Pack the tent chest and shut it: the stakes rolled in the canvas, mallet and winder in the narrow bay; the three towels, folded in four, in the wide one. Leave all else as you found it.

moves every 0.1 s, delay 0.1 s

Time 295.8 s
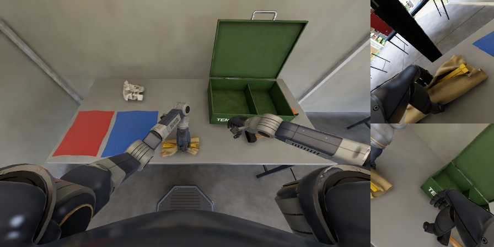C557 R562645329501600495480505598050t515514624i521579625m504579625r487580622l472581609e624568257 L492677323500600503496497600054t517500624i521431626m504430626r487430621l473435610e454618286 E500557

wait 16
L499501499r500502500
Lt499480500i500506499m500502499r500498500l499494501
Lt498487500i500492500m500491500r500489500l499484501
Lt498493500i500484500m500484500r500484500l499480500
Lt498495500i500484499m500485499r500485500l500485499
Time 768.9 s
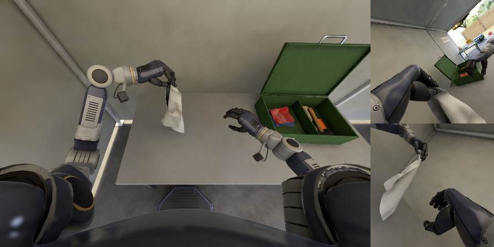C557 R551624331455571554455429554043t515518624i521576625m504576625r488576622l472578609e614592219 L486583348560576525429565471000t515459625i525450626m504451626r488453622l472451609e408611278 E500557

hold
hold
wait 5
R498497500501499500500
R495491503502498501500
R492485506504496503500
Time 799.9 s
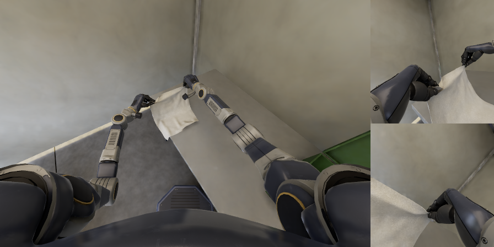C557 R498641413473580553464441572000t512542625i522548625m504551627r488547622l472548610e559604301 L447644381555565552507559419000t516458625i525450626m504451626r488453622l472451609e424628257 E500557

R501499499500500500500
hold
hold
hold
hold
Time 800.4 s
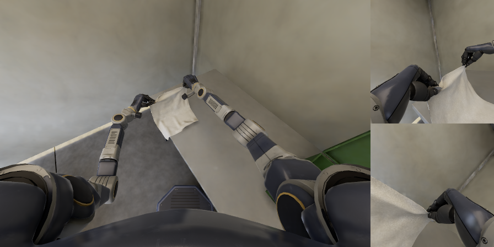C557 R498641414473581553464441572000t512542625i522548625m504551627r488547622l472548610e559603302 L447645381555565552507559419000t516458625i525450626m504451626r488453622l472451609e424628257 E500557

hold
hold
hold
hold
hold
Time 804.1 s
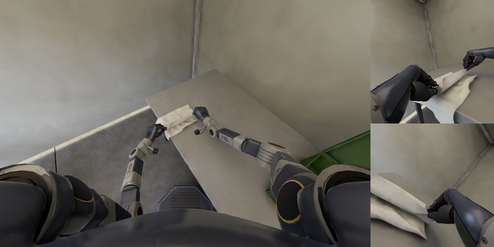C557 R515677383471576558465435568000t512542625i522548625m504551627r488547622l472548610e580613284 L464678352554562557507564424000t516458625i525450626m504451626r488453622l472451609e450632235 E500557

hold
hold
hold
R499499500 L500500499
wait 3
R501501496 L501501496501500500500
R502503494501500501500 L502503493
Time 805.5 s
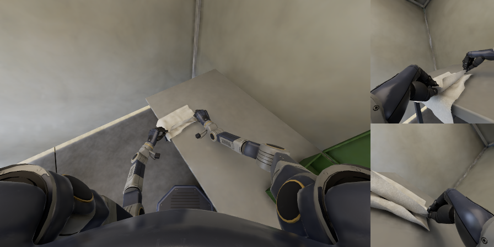C557 R517680380470574561467432566000t512542625i522548625m504551627r488547622l472548610e579614283 L466681347554559560507568427000t516458625i525450626m504451626r488453622l472451609e452632234 E500557

R502504493502500501500 L502504492502500500500
R502503494503499501500 L502503492503500501500
R502503495503500501500 L502503492503500501500
R502502495502500501500 L501503493502500500500
R502501496501500501500 L500502495
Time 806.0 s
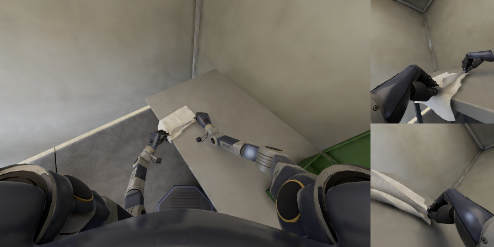C557 R518683377468570564468429562000t512542625i522548625m504551626r488547622l472548610e579616281 L467683343553557562506571430000t516458625i525450626m504451626r488453622l472451609e454632233 E500557

L500500497501501500500
R500500499
hold
L500500499
hold
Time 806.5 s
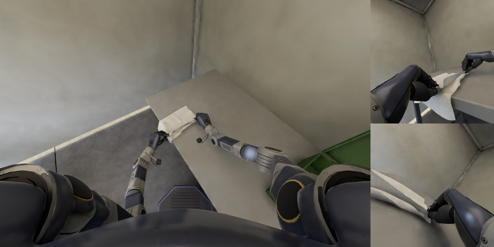C557 R518683376468570564469428562000t512542625i522548625m504551626r488547622l472548610e578616281 L467683343554556563506572431000t516458625i525450626m504451626r488453622l472451609e454632233 E500557

hold
hold
hold
hold
R500495501 L499496501
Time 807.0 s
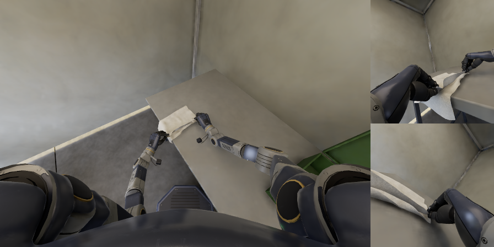C557 R518683376468570564469428562000t512542625i522548625m504551626r488547622l472548610e578616281 L467684343554556563505572431000t516458625i525450626m504451626r488453622l472451609e454632233 E500557

R499491502 L499492503
R499486504 L499488505499500500500
R499483505499500499500 L499485506
R499480506 L498482507499500500500
R500479506499500500500 L499480507498500500500
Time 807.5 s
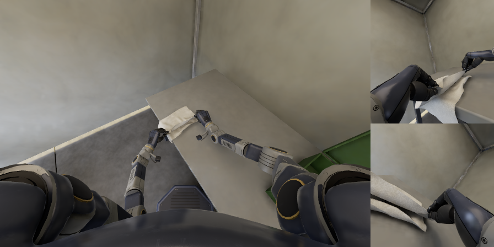C557 R518676379468571563468429563000t512542625i522548625m504551626r488547622l472548610e582615280 L467677346554557562505571430000t516458625i525450626m504451626r488453622l472451609e455632232 E500557

R499478506499500500500 L499480507
R499477506499500499500e509495500 L499479506499499500500
R500475506498500499500e509495500 L499476506498499500500
R500473506498500499500 L500473507498500499500
R500470507498500499500 L500471507498500499500
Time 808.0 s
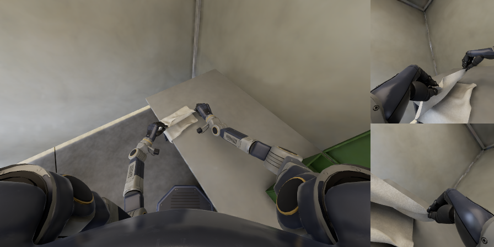C557 R518663383469573561467432565000t512542625i522548625m504551627r488547622l472548610e587613279 L467665350554559560506568427000t516458625i525450626m504451626r488453622l472451609e456631230 E500557

R499469507498500499500 L499469507498500500500
R499469507498500499500 L500470506498500500500
R499470505 L500472505498500500500
R499471504499500499500e469522484 L500472504
R502469504499500499500e474514492 L500469504499500500500
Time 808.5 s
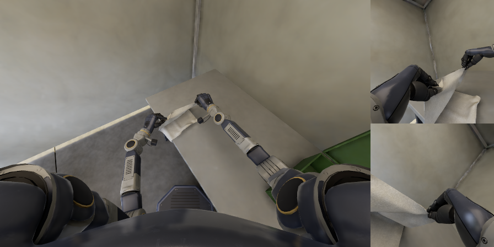C557 R517647386470576558466435568000t512542625i522548625m504551627r488547622l472548610e577623270 L467649354554562557506565424000t516458625i525450626m504451626r488453622l472451609e454631230 E500557

R503467503 L502467503499500499500
R504468501 L503467501
R504467498 L503468498
R505466496 L504468495
R505467494 L505467494
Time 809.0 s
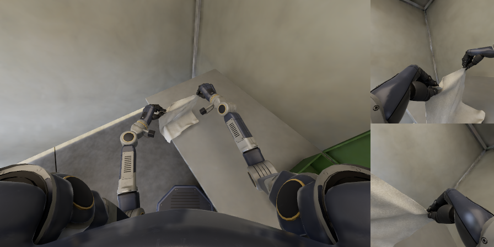C557 R519630387471576558466435568000t512542625i522548625m504551627r488547622l472548610e572625269 L468632354554562557507564424000t516458625i525450626m504451626r488453622l472451609e453632231 E500557

R506467493 L506467493
R507467492 L507467491
R507468491 L507469490
R507470490 L507471490
R506473490 L506473491
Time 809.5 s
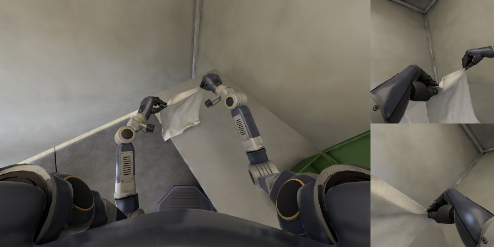C557 R523613383471576558466435568000t512542625i522548625m504551627r488547622l472548610e573624270 L472615350554562557507564424000t516458625i525450626m504451626r488453622l472451609e452632231 E500557

R506475491 L505474491
R505476491 L505476490
R505477490 L506477489
R506477489 L506477489
R507478488 L506477489
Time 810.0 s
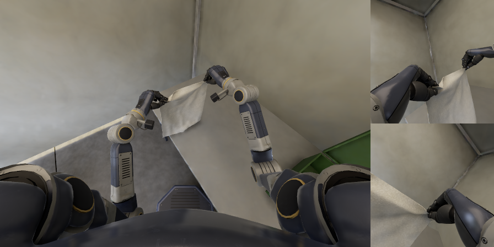C557 R526600378471576558466435568000t512542625i522548625m504551627r488547622l472548610e575622272 L475602345554562557507564424000t516458625i525450626m504451626r488453622l472451609e450632233 E500557

R506479488 L506479489
R505481489 L506481489
R505483490 L506483489
R505485491 L505486491
R504489493 L504489493
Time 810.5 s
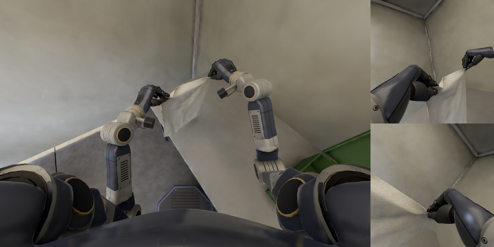C557 R530590372471576558466435568000t512542625i522548625m504551627r488547622l472548610e578621274 L479592340554562557507564424000t516458625i525450626m504451626r488453622l472451609e447633236 E500557

R502493495e506496502 L502493494
R501497497
R500498498500500499500 L500499498
hold
R499499499500500500500
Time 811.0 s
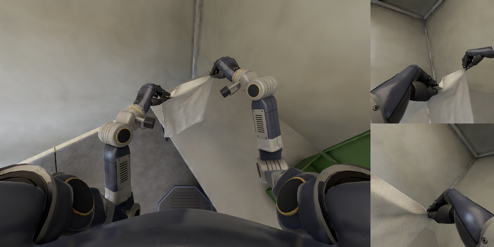C557 R530589371471577558465436568000t512542625i522548625m504551627r488547622l472548610e579620274 L479590339554562557507564424000t516458625i525450626m504451626r488453622l472451609e446633237 E500557

hold
hold
hold
hold
hold
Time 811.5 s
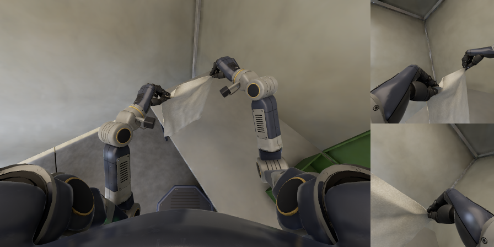C557 R530589371471576557465436568000t512542625i522548625m504551627r488547622l472548610e579620274 L479590339554562557507564424000t516458625i525450626m504451626r488453622l472451609e446633237 E500557

hold
hold
hold
hold
hold
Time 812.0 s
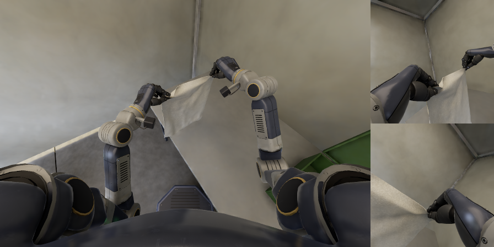C557 R530589371471577557465436568000t512542625i522548625m504551627r488547622l472548610e579620274 L479590339554562557507564424000t516458625i525450626m504451626r488453622l472451609e446633237 E500557

hold
hold
hold
hold
hold
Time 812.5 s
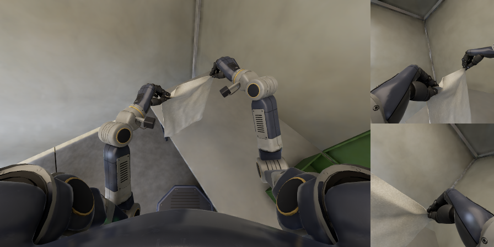C557 R530589371471576557465436568000t512542625i522548625m504551627r488547622l472548610e579620274 L479590339554562557507564424000t516458625i525450626m504451626r488453622l472451609e446633237 E500557

hold
hold
hold
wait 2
R501502499 L500502499
R501505500 L501506500
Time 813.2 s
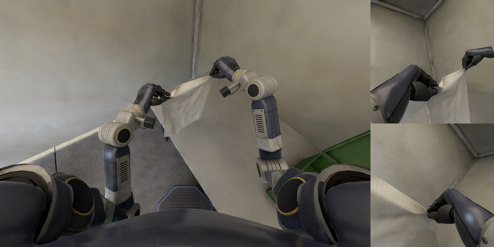C557 R530589371471576557465436568000t512542625i522548625m504551627r488547622l472548610e579620274 L479591339554562557507564424000t516458625i525450626m504451626r488453622l472451609e447633236 E500557

R501508501 L501508501
R502510501 L501509501
R502512501 L501511500
R501512501 L501513500e511498490
R500512501 L501513501e512498491
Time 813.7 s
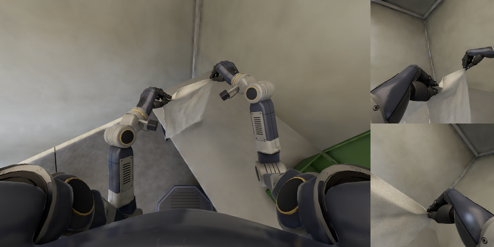C557 R531595373471577557465436568000t512542625i522548625m504551627r488547622l472548610e578622271 L480597340555562557506564424000t516458625i525450626m504451626r488453622l472451609e451632231 E500557

R500512501 L499512501
R499512502 L498512502
R497512503 L497512503
R495512505 L495513505499500500500
R493512508499500499500 L493512508
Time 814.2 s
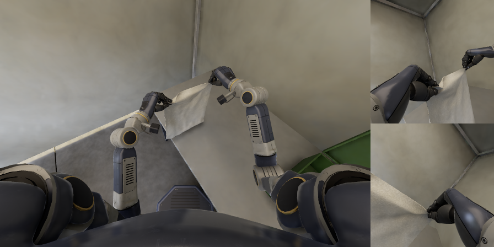C557 R530602375471576557465436568000t512542625i522548625m504551627r488547622l472548610e576624268 L479604342555562556507564423000t516458625i525450626m504451626r488453622l472451609e454631228 E500557

R491512511 L491512511499500500500
R491512513499500499500 L490513513498500500500
R490513513 L490513513
R490512513499500500500 L489513513
R490513513 L490513513499500500500
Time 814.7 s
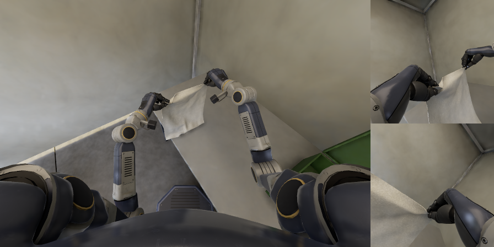C557 R525609382472578555464438570000t512542625i522548625m504551627r488547622l472548610e575623272 L474611349555563555506562422000t516458625i525450626m504451626r488453622l472451609e451632233 E500557

R491513513 L490513513
R491513513500500499500 L490513512499499500500
R490514513 L490514512
R489515513 L489515513
R489515514499501500500 L488516515500500500500
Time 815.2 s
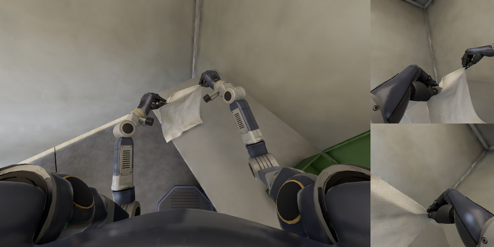C557 R520617390472579555464439570000t512542625i522548625m504551627r488547622l472548610e573621277 L469619357554564554507561421000t516458625i525450626m504451626r488453622l472451609e446633238 E500557

R489516515 L488517515499500500500
R488516516 L488517515
R488516516 L488517515
R488517515500500499500 L488517516
R488517515 L488517516499500500500
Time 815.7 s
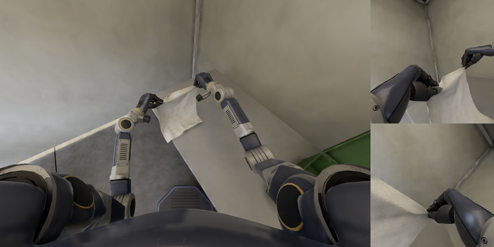C557 R513627399473580554464440571000t512543625i522548625m504551627r488547622l472548610e569617284 L463629366555564554507560420000t516458625i525450626m504451626r488453622l472451609e440632244 E500557

R488516516 L488517515
R488516516500500500500 L488516515
R488516515 L488516515
R489515514500500500500 L489515514
R490513513 L489514513
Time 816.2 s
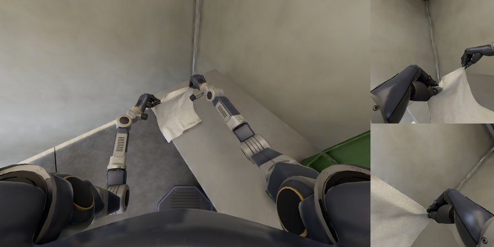C557 R507636408473580553464440572000t512543625i522548625m504551627r488547622l472548610e566611293 L456638375555565553507559420000t516458625i525450626m504451626r488453622l472451609e434631251 E500557

R490512511500500500500 L490513512
R491512510 L491512511499500500500
R495509509 L493509509e490496511
R497505507 L495506506e492496508
R496504505 L495506505
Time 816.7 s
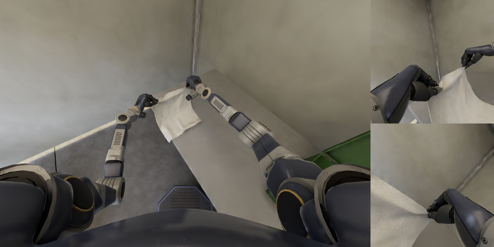C557 R503642414473580553464441572000t512543625i522548625m504551627r488547622l472548610e562604300 L452644381555565552507559419000t516458625i525450626m504451626r488453622l472451609e429629257 E500557

R496504504500500499500 L495505505
R496505503 L496505504
R497503501 L498503502
hold
L500498499
